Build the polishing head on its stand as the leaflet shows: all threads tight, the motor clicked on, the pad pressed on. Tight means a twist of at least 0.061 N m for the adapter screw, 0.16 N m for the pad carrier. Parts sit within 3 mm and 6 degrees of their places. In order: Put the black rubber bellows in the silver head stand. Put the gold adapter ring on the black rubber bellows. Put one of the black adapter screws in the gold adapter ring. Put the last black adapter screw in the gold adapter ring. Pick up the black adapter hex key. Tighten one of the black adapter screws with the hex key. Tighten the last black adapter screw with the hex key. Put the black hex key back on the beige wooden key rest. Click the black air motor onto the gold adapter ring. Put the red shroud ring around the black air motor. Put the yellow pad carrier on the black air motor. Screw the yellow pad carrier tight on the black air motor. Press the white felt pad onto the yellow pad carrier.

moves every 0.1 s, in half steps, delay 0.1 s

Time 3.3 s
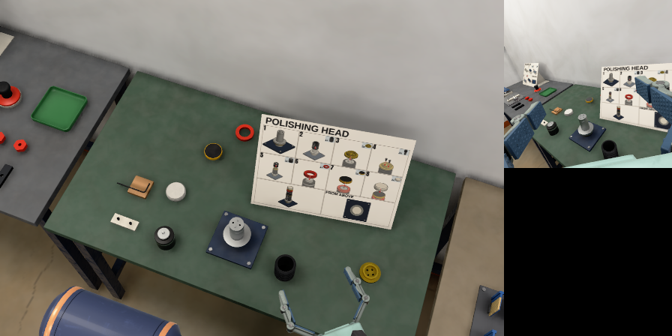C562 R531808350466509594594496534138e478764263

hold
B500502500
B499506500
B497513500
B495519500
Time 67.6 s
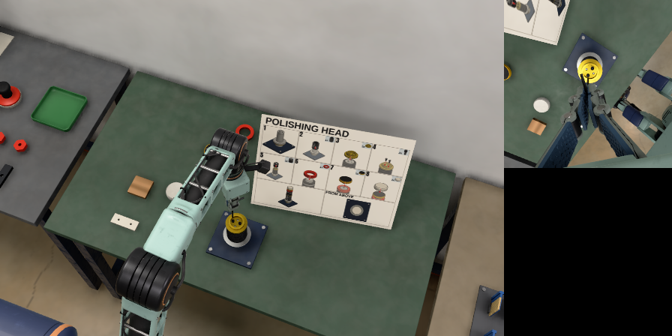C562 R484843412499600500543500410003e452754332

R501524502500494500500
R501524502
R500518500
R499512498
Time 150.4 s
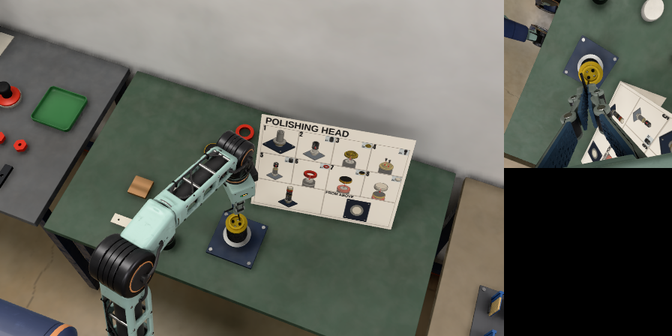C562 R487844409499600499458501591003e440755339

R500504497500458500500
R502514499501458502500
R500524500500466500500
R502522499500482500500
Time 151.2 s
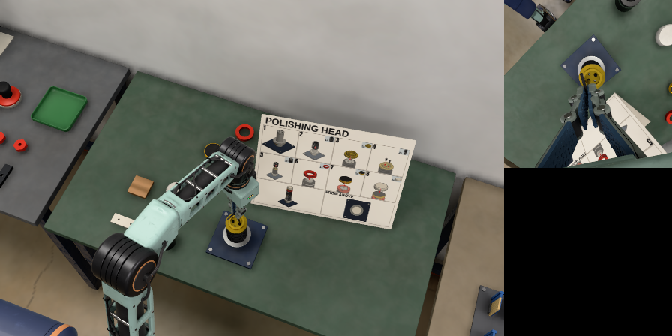C562 R487850409499600499431500572003e441755339

R500508500500504500500
R498506501500526500500
R497504503499550498500
R498504504499560498500e487504513
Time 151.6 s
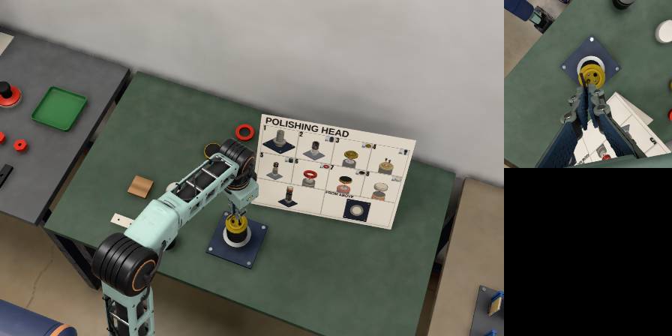C562 R487850409499600500437499578003e441755340

R500504503500560500500
R500504500500538500500
R500504500
hold
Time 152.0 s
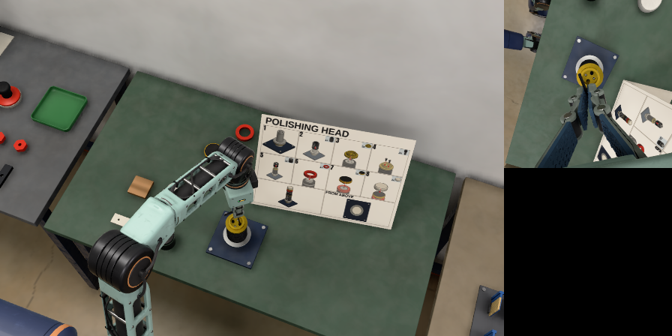C562 R487850410499600500470500595004e439755341

hold
R500502497500486500500
R500502497500474500520
R500502497498480501500
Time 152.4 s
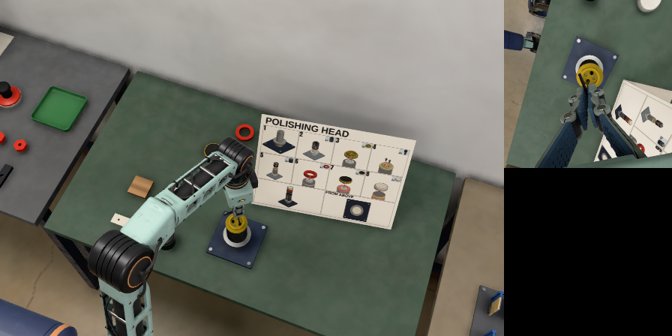C562 R487850410499600500467500594003e439755341

hold
R501500502
hold
hold
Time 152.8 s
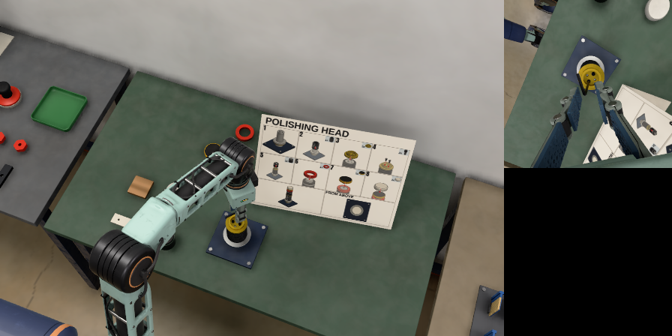C562 R487851409499600499458500591026e439755341

hold
hold
R500474500
R500452500502498499500
R502456496505488496500
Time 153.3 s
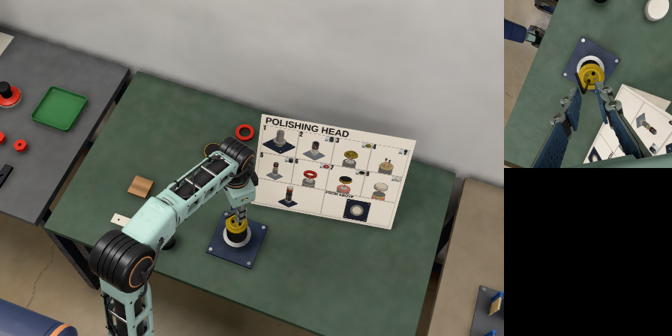C562 R487849410499600499458500591026e439755340

R504474492507476497500
R505488491510468497500
R508496491510466497500
R507500489510466497500
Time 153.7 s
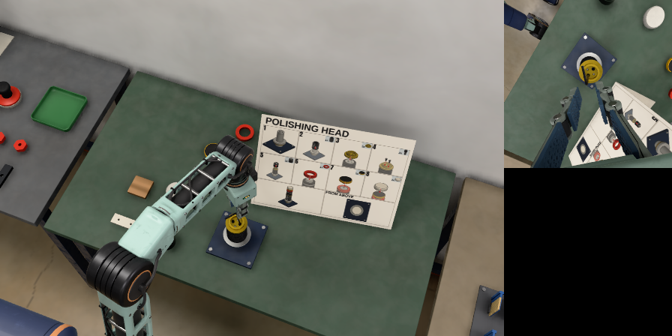C562 R488842408501600505445496583026e440753333

R505500491512468496500
R505500491512468496500
R505500491510466497500
R505500491510466497500
